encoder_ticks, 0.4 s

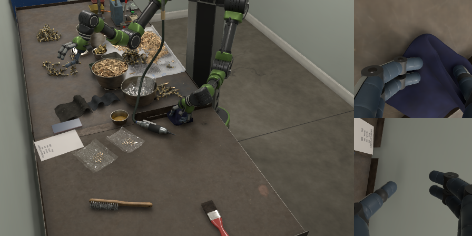R joints 14 52 83 0 -108 0, 827 -408 354, 89 -22 -39, 38 -9 92, 45, tips 0 -32 145, 12 31 146, -12 31 146. L joints 3 28 75 53 -105 95, 625 134 15, -2 -20 -98, -10 -97 20, 47, tips 0 68 146, 12 4 138, -12 4 138. Torso joints 511. Camera 2031 684 1286, -71 -29 -64, -40 92 2
2208,2642,2991,2047,819,2046,45,0,-32,145,12,31,146,-12,31,146,2079,2372,2897,2652,855,3126,47,0,68,146,12,4,138,-12,4,138,511

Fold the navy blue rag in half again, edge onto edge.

2208,2643,2990,2047,819,2046,46,0,-32,145,12,31,147,-12,31,147,2108,2403,2826,2694,854,3093,50,0,70,145,12,3,139,-12,2,139,511
